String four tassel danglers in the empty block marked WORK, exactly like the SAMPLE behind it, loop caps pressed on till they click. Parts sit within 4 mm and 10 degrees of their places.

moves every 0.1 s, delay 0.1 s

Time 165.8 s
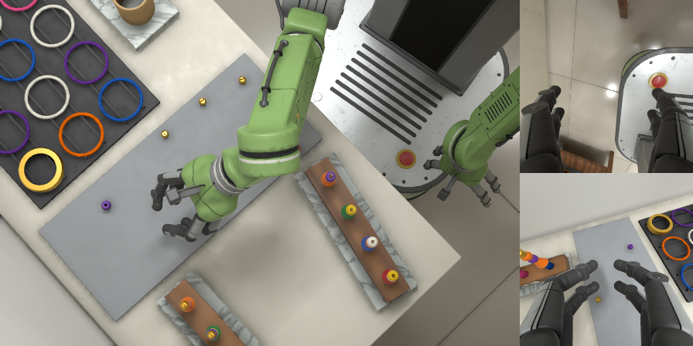C582 R458811279442577475460500592022t518481647i518519647m482519647r482481646e517796360 L606936310518598490420520557126t518574647i518426647m482426647r482574647e623809345

R444512509499506500500
R449513509500506500500
R459514507500505501500
R471516505500503501500
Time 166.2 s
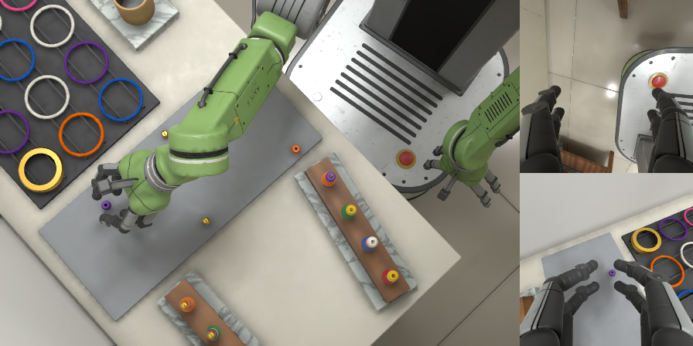C582 R436817282440577480468500595022t518481647i518519647m482519647r482481646e510796357 L606936310518598490420520557126t518574647i518426647m482426647r482574647e623809345

R484515503
R494512501
R500508501
R501505500
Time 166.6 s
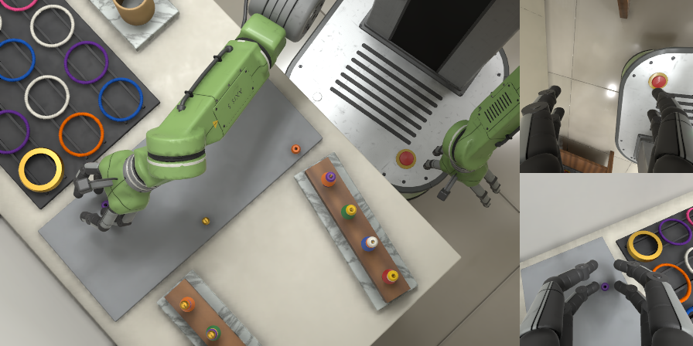C582 R431823283439577480469500595022t518481647i518519647m482519647r482481646e508797358 L606936310518598490420520557126t518574647i518426647m482426647r482574647e623809345

R501503500
hold
hold
hold
R501507499
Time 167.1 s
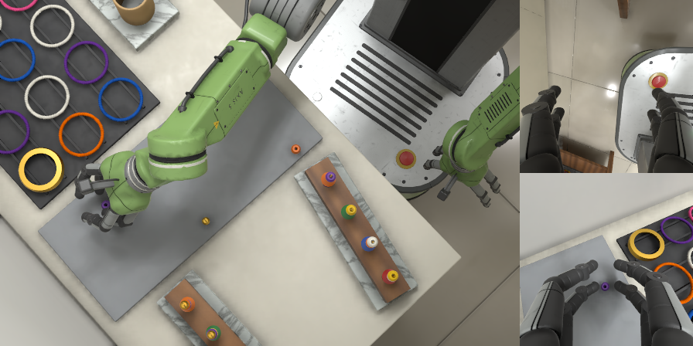C582 R431824283439577480469500595022t518481647i518519647m482519647r482481646e509797358 L606936310518598490420520557126t518574647i518426647m482426647r482574647e623809345

R501514498
R501514498
R501509500
R500504501
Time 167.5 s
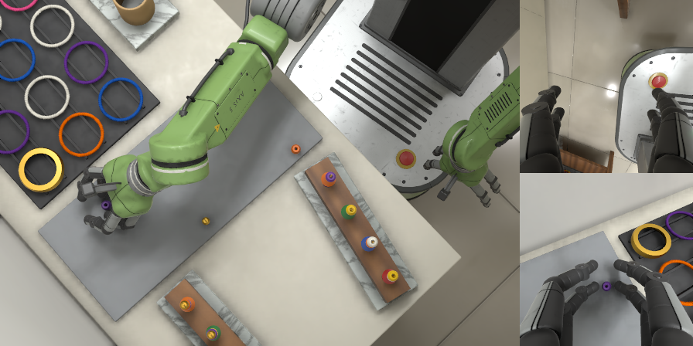C582 R432829282439577480469500595022t518481647i518519647m482519647r482481646e509799358 L606936310518598490420520557126t518574647i518426647m482426647r482574647e623809345

R500501501
hold
hold
Rt500506499i500495500m500494499r500504500
hold
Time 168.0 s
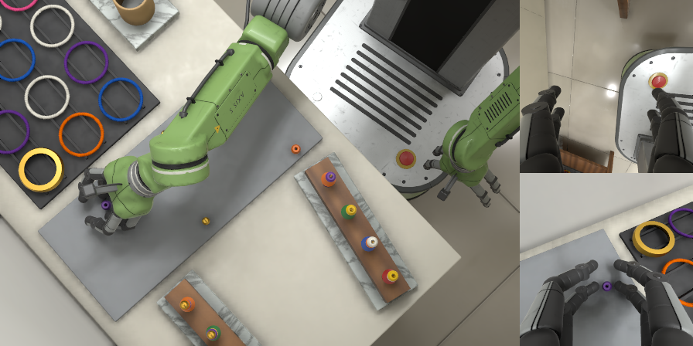C582 R432830282439577480469500595021t518482647i518518647m482519647r482481646e509799358 L606936310518598490420520557126t518574647i518426647m482426647r482574647e623809345

Rt500506500i500495500m500494500
Rt500504500i500495500m500495500r500504500
Rt500504500i500495500m500495500r500504500
Rt500505500i500495500m500495500r500504500
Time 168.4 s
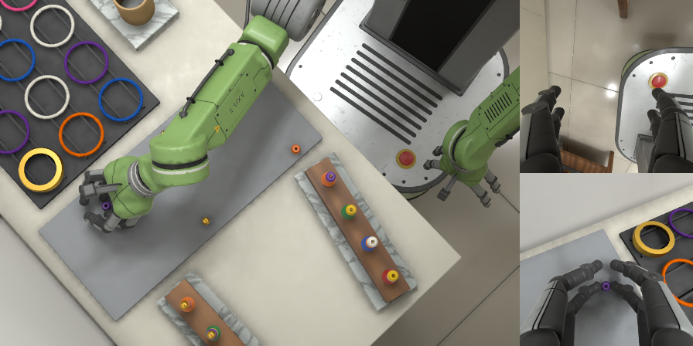C582 R432830282439577480469500595007t518489646i518512647m482513647r482485647e509799358 L606936310518598490420520557126t518574647i518426647m482426647r482574647e623809345

Rt500505500i500495500m500500499r500499500
Rt500504500i500495500m500500499
Ri500497500m500497499r500502500
Rt500502499i500495498m500492498r500508498
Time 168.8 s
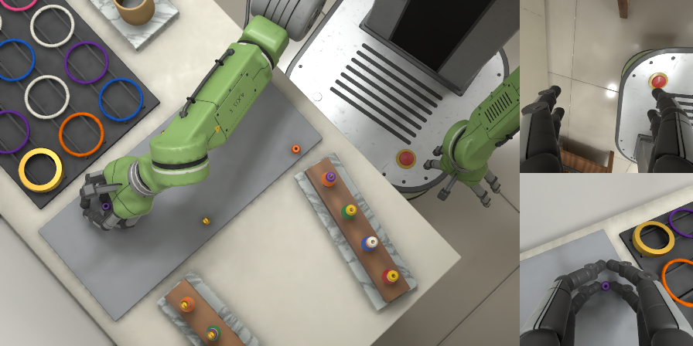C582 R432830282439577480469500595000t518493647i518507647m482513647r482484647e509799358 L606936310518598490420520557126t518574647i518426647m482426647r482574647e623809345

R501498501t500504498i500493496m500489497r500511497
R501497501t500504497i500493496m500489496r500510496
R501494501t500502499i500497498m500493498r500506498
R501491501
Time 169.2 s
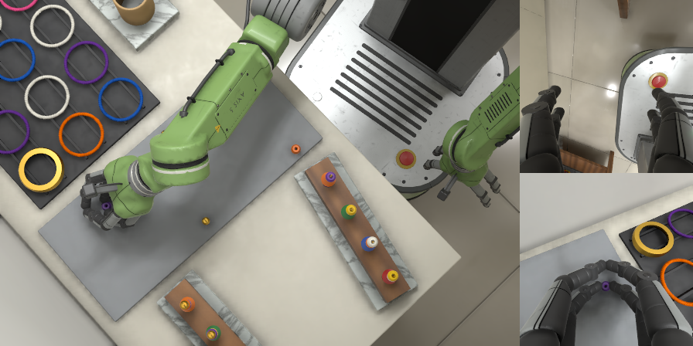C582 R432829282439577480469500595000t518494646i518506646m482511647r482486647e509798358 L606936310518598490420520557126t518574647i518426647m482426647r482574647e623809345

R511486500500499500500
R528482500500497500500t500502499
R543480501500496500500
R552480501500495500500
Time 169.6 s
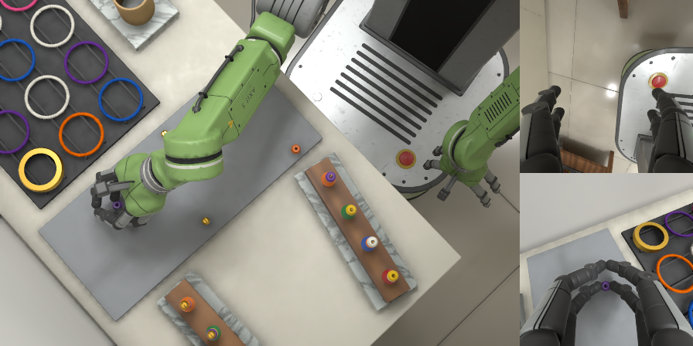C582 R442822282440577478465500594000t518493646i518507646m482511647r482486647e513798361 L606936310518598490420520557126t518574647i518426647m482426647r482574647e623809345

R556482500500494500500
R558484499500493500500
R558484500500493499500
R559484500500493499500
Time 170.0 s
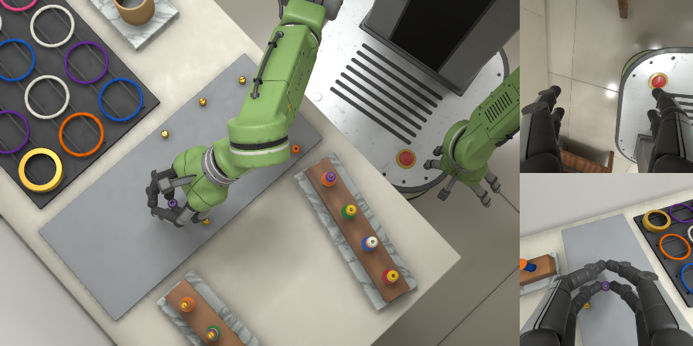C582 R467814282442577472456500590000t518493646i518507646m482511647r482486647e521798367 L606936310518598490420520557126t518574647i518426647m482426647r482574647e623809345

R559484500500493500500
R559484500500493500500
R559484500501494499500
R559484499501494499500
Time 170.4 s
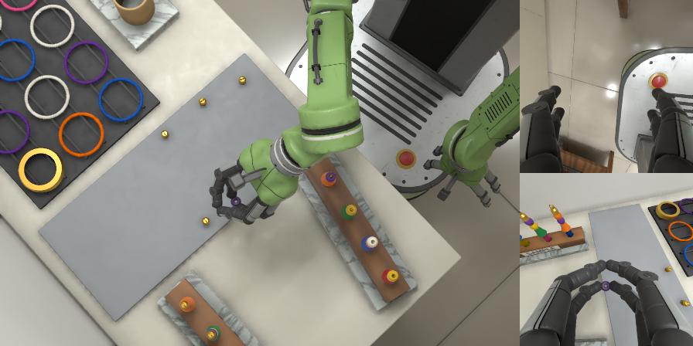C582 R493807282445576466448500585000t518493646i518507646m482511647r482486647e526796370 L606936310518598490420520557126t518574647i518426647m482426647r482574647e623809345

R559485499500493499500
R558486500500493499500
R555487500500493500500
R551489500500494500500
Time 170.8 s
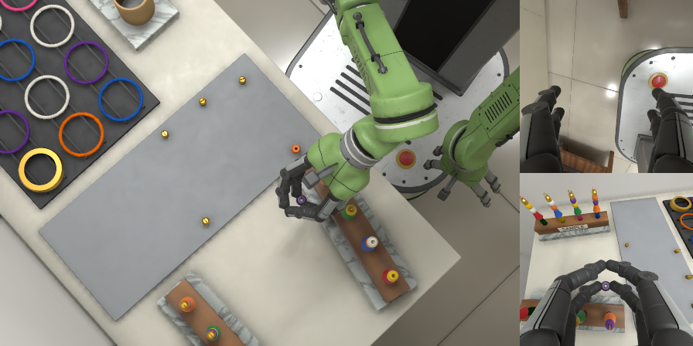C582 R517801281449576461439500580000t518493646i518507646m482511647r482486647e531793369 L606936310518598490420520557126t518574647i518426647m482426647r482574647e623809345

R543492500501495499500
R532496500501496499500
R522499500
R514501500500498500500
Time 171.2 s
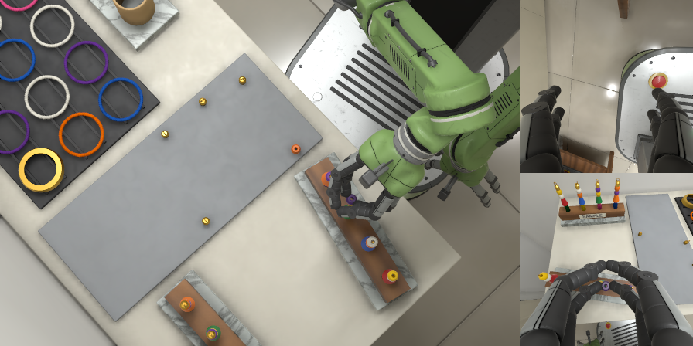C582 R532799281451577459435500576000t518493646i518507646m482511647r482486647e534790367 L606936310517598490420520557126t518574647i518426647m482426647r482574647e623809345

R508502500
R503503501
hold
R500501501
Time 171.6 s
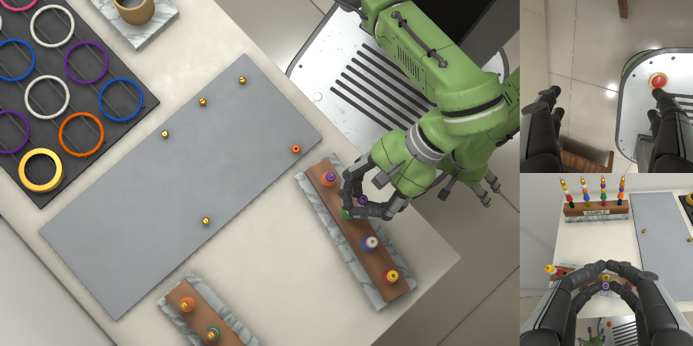C582 R535800281451577458434500575000t518493646i518507646m482511647r482486647e535790367 L606936310517598490420520557126t518574647i518426647m482426647r482574647e623809345

hold
hold
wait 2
R495500497
R491500494
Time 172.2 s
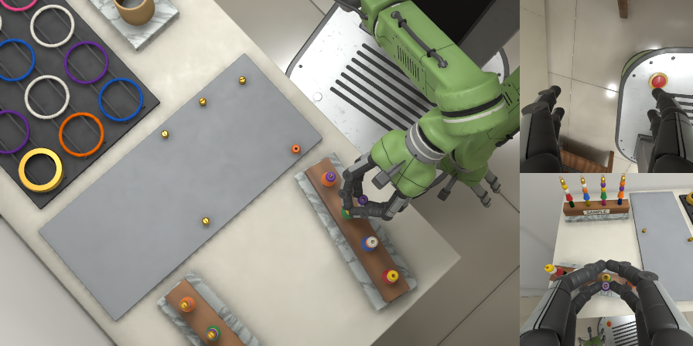C582 R534800281452577458434500575000t518493646i518507646m482511647r482486647e535791367 L606936310517598490420520557126t518574647i518426647m482426647r482574647e623809345

R491499493
R494499495
R496501498
R498503500
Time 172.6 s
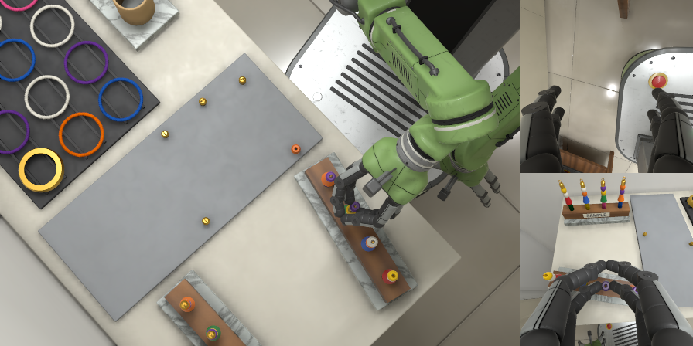C582 R531800278452577458434500575000t518493646i518507646m482511647r482486647e535791365 L606936310518598490420520557126t518574647i518426647m482426647r482574647e623809345

R500505500
R500506501
R500508501
R500510501
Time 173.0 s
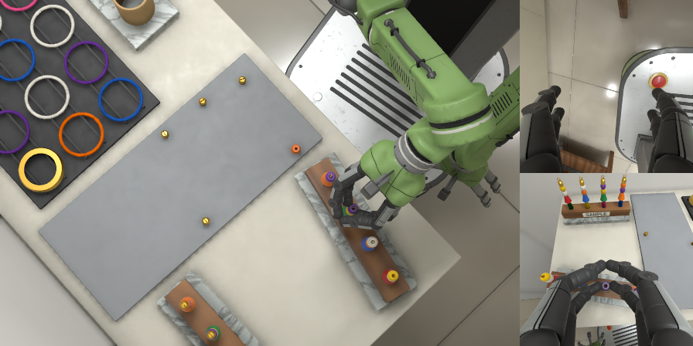C582 R531803278451577458434500575000t518493646i518507646m482511647r482486647e534792366 L606936310517598490420520557126t518574647i518426647m482426647r482574647e623809345

R500509501
R499507501
R499504500
hold
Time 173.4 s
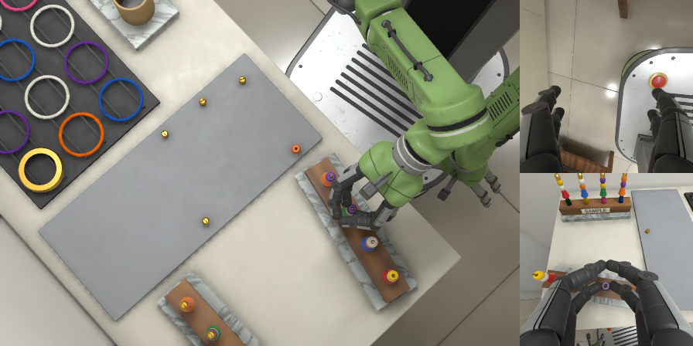C582 R531806278451577458434500575000t518493646i518507646m482511647r482486647e534794367 L606936310517598490420520557126t518574647i518426647m482426647r482574647e623809345

R500500501
hold
hold
hold
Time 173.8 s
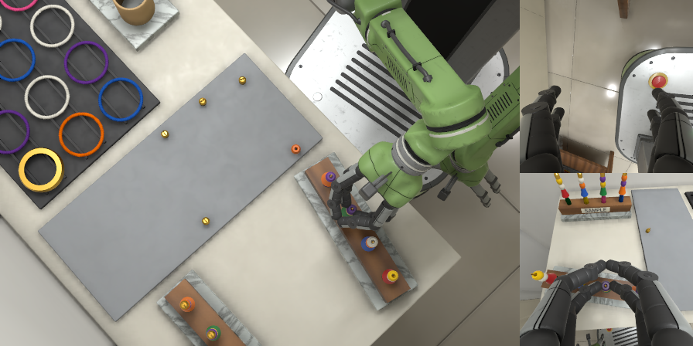C582 R531806278452577458434500575000t518493646i518507646m482511647r482486647e534794367 L606936310517598490420520557126t518574647i518426647m482426647r482574647e623809345

hold
hold
R499501500
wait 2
R500500501
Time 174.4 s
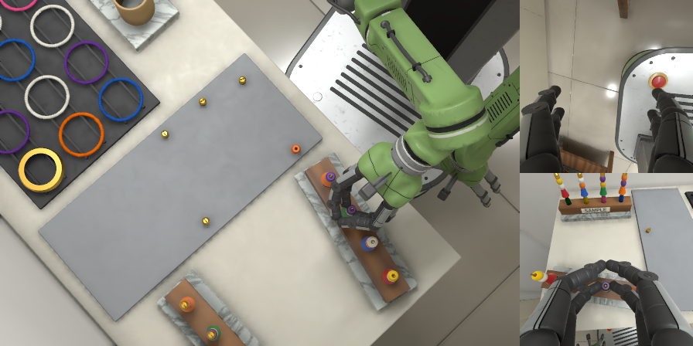C582 R531806278452577458434500575000t518493646i518507646m482511647r482485647e534794367 L606936310517598490420520557126t518574647i518426647m482426647r482574647e623809345

Rt500500499i500499499m500495497r500505498
Rt500495500i500504500m500500498r500501499
Rt500490501i500510501m500506500r500497500
Rt500489501i500512501m500508500r500496500
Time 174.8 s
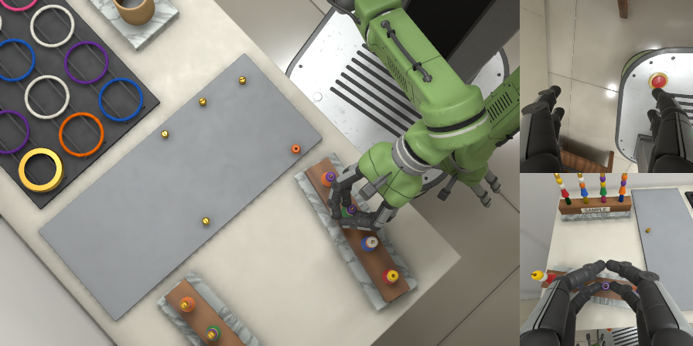C582 R531807278452577458434500575005t518489646i518510646m482513646r482485647e534794367 L606936310517598490420520557126t518574647i518426647m482426647r482574647e623809345

Rm500507500r500495500
Rt500496500m500504500r500497500
hold
hold
hold
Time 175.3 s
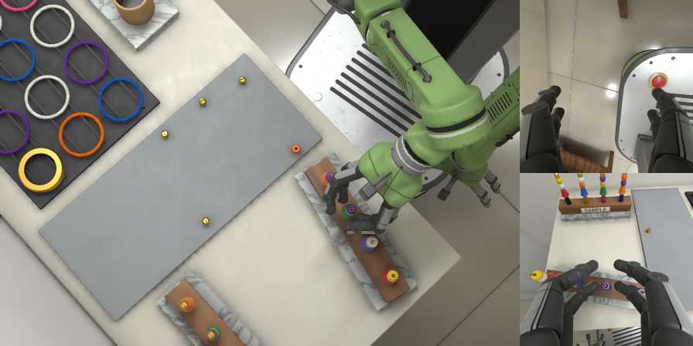C582 R531807278452577458434500575022t518481647i518519647m482519647r482481647e534794367 L606936310518598490420520557126t518574647i518426647m482426647r482574647e623809345

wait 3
R499492501
R499479502
R494472508500498499500
R486471519500495500500
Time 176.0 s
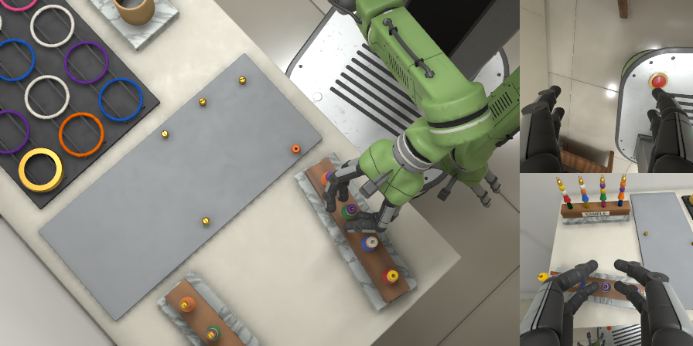C582 R530799279452577457433500574022t518481647i518519647m482519647r482481647e534791367 L606936310517598490420520557126t518574647i518426647m482426647r482574647e623809345

R478482531500493500500
R470500541500490500500
R468518543500489500500
R470530540500491501500
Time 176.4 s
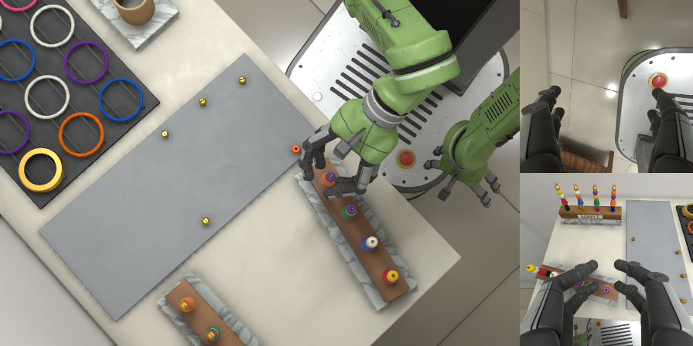C582 R519798294459577451423501564022t518481647i518519647m482519647r482481647e526794385 L606936310517598490420520557126t518574647i518426647m482426647r482574647e623809345

R477538532500493501500
R485542522500495500500
R491540513500497500500
R496533506
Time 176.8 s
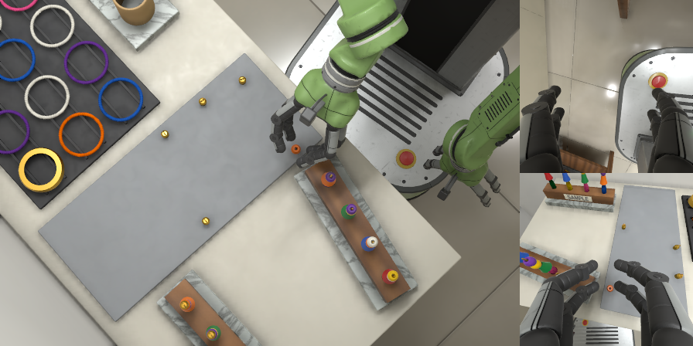C582 R511815305463576447418501557022t518481647i518519647m482519647r482481647e522800406 L606935310517598489420520557126t518574647i518426647m482426647r482574647e623809345

R499524502
R500516500
R500510500
R499505500
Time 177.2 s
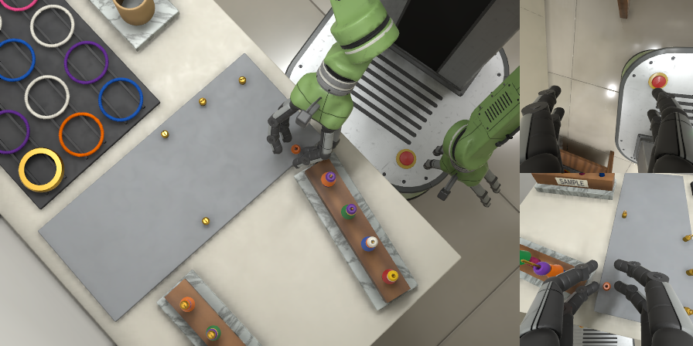C582 R511823305463576447418500557022t518481647i518519647m482519647r482481647e521801410 L606935310518598489420520557126t518574647i518426647m482426647r482574647e623809345

R500503500
R500501500
hold
hold
R500508500
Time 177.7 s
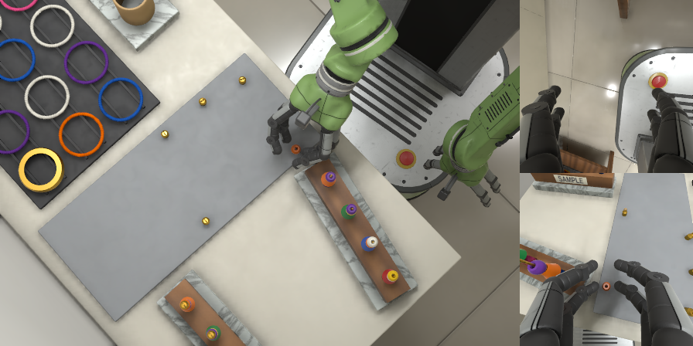C582 R511824305463576447418500557022t518481647i518519647m482519647r482481647e521801410 L606935310518598489420520557126t518574647i518426647m482426647r482574647e623809345

R501515499
R501515499
R500510500
R500505501
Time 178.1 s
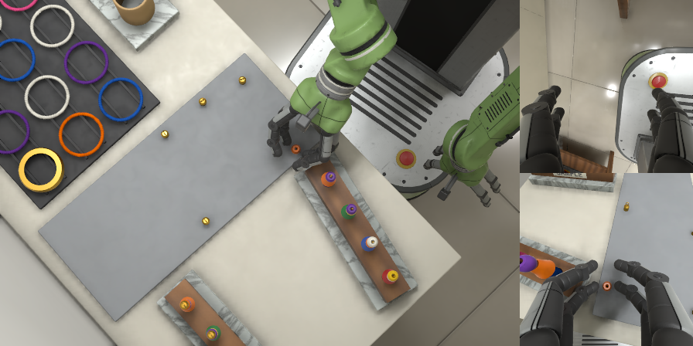C582 R511829305463576447418500557022t518481647i518519647m482519647r482481647e521801411 L606935310518598489420520557126t518574647i518426647m482426647r482574647e623809345

hold
R500500500
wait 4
R500499499
hold
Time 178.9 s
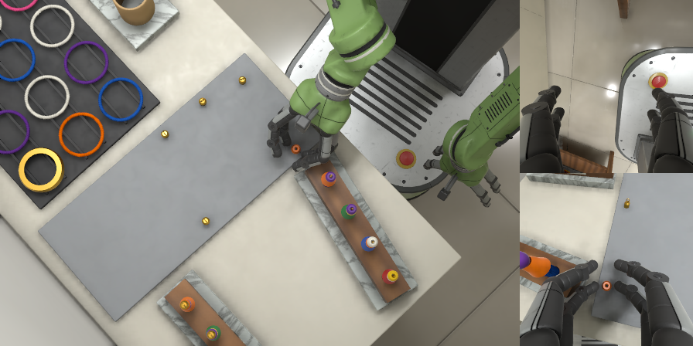C582 R511830305463576447418500557022t518481647i518519647m482519647r482481647e521801411 L606935310518598489420520557126t518574647i518426647m482426647r482574647e623809345

hold
hold
Rt500505500i500495500m500495500r500505500
hold
Rt500505500i500495500m500495500r500506500
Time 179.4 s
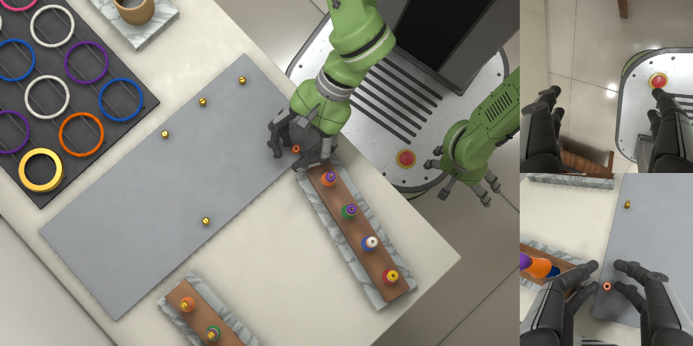C582 R511830305463576447418500557016t518484647i518516647m482517647r482483647e521801411 L606935310518598489420520557126t518574647i518426647m482426647r482574647e623809345

Rt500505500i500495500m500495500r500506500
Rt500505500i500495500m500495500r500506500
Rt500505500i500495500m500499500r500501500
Rt500505500i500495500r500500499
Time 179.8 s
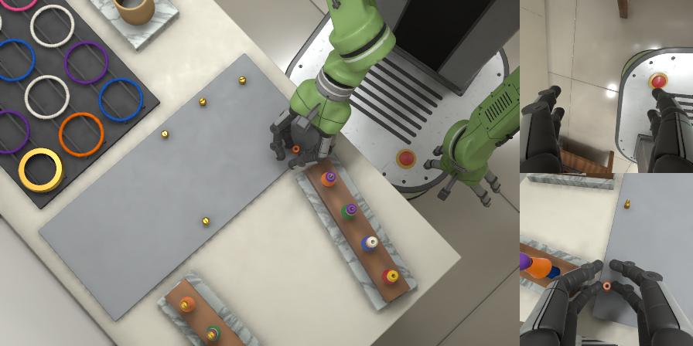C582 R511830305463576447418500557005t518490647i518511647m482514648r482487648e521801411 L606935310518598489420520557126t518574647i518426647m482426647r482574647e623809345

Rt500505500i500495500
Rt500505500i500495500
Rt500501499i500497498m500494498r500506498
R500499500t500504497i500493496m500489496r500511496
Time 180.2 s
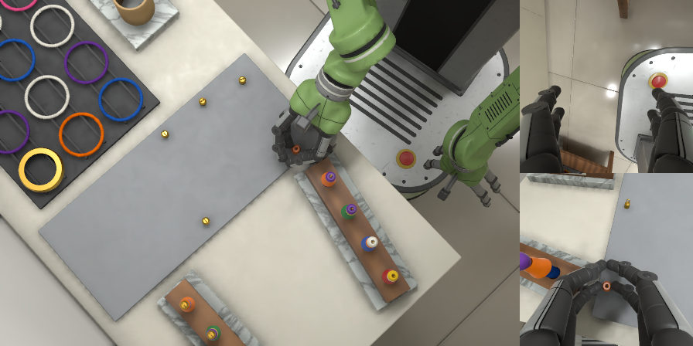C582 R511830305463576447418500557000t518494647i518507647m482514647r482486647e521801411 L606935310518598489420520557126t518574647i518426647m482426647r482574647e623809345

R500497500t500501498i500496497m500493497r500507498
R500494500m500494498
R500490500
R501481500i500497499m500494498
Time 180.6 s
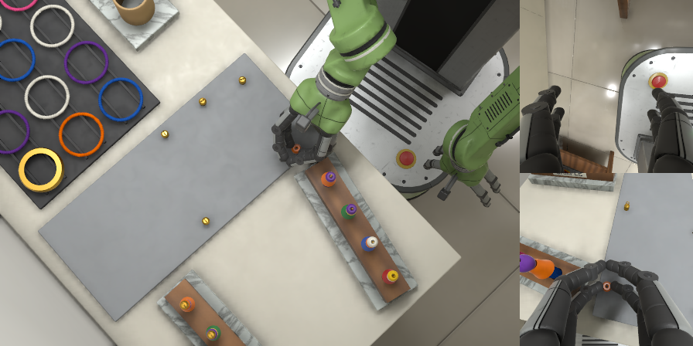C582 R511827305463576447418500557000t518493646i518506646m482513647r482487647e521801410 L606935310518598489420520557126t518574647i518426647m482426647r482574647e623809345

R501467499
R504456497501502500500
R509449493501504500500
R516453487500507500500
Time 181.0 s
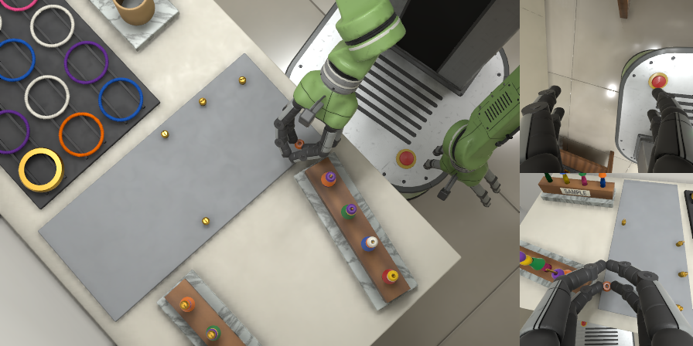C582 R513809303462577448420500560000t518493646i518507646m482513647r482487647e522799401 L606935310518598489420520557126t518574647i518426647m482426647r482574647e623809345

R523464482500511500500
R526476480500512500500
R525488481500511500500
R518497486500509500500
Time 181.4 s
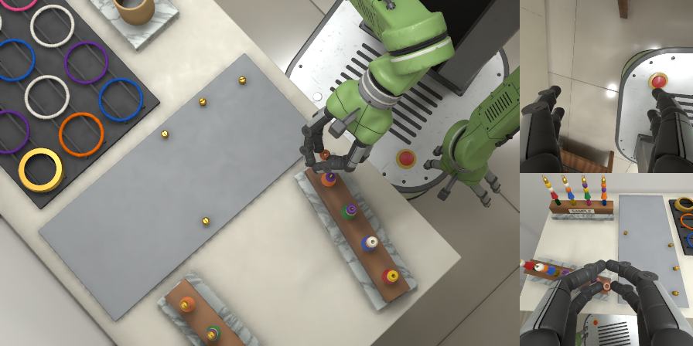C582 R523798295454577455431500572000t518493646i518507646m482513647r482487647e527793382 L606936310518598490420520557126t518574647i518426647m482426647r482574647e623809345

R510503493500505500500
R505505498
R501504500
R500502500
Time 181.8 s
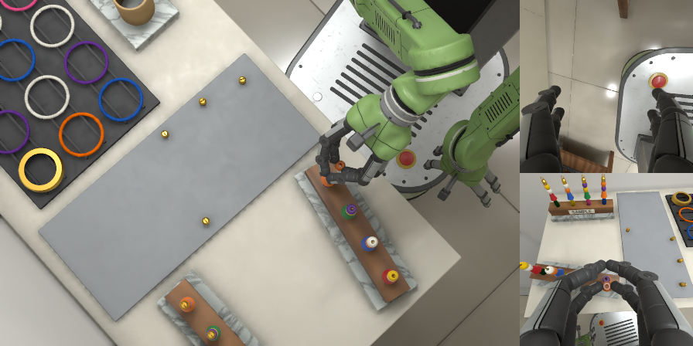C582 R526800293452577458434500575000t518493646i518507646m482513647r482487647e529792379 L606936310518598490420520557126t518574647i518426647m482426647r482574647e623809345

R500501500
hold
hold
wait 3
R496500497500501500500
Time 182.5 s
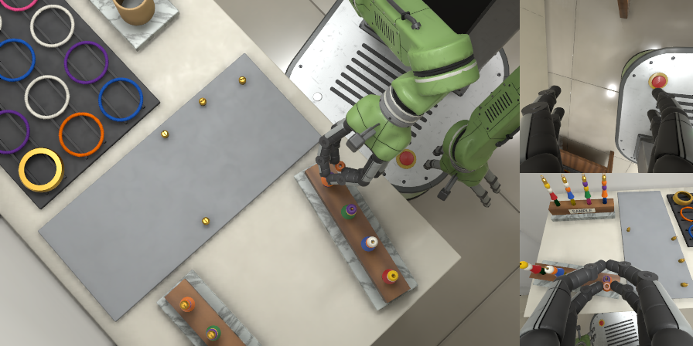C582 R526800293452577457434500575000t518493646i518507646m482513647r482487647e529793379 L606936310518598490420520557126t518574647i518426647m482426647r482574647e623809345

R493500494
R492500494
R494500495
R497501497
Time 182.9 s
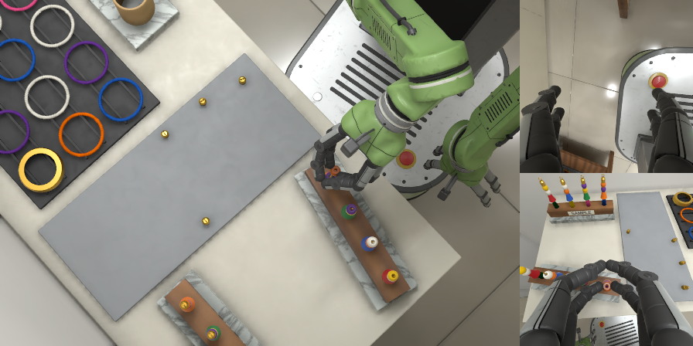C582 R524800291452577458434500575000t518493646i518507646m482513647r482487647e529793377 L606936310518598490420520557126t518574647i518426647m482426647r482574647e623809345

R499502500
R499504501
R500506501
R500509500
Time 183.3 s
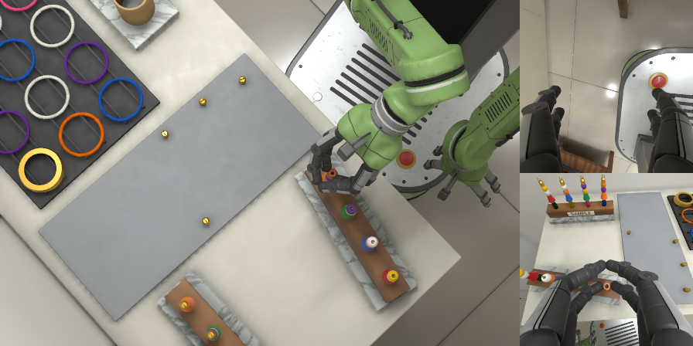C582 R523802291452577458434500575000t518493646i518507646m482513647r482487647e529794378 L606936310518598490420520557126t518574647i518426647m482426647r482574647e623809345

R500510500
R499509501
R500507501
R500504500
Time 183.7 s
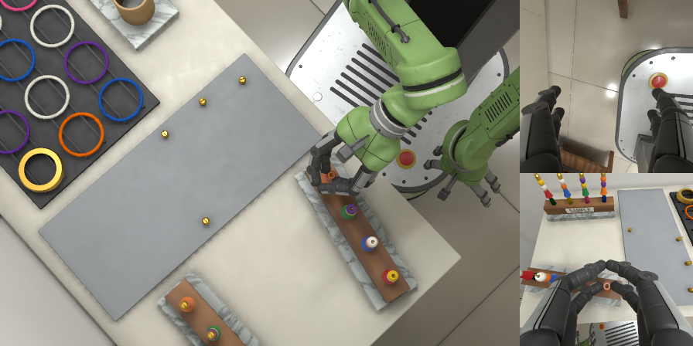C582 R523806291451577458434500575000t518493646i518507646m482513647r482487647e528796379 L606936310518598490420520557126t518574647i518426647m482426647r482574647e623809345

hold
hold
hold
hold
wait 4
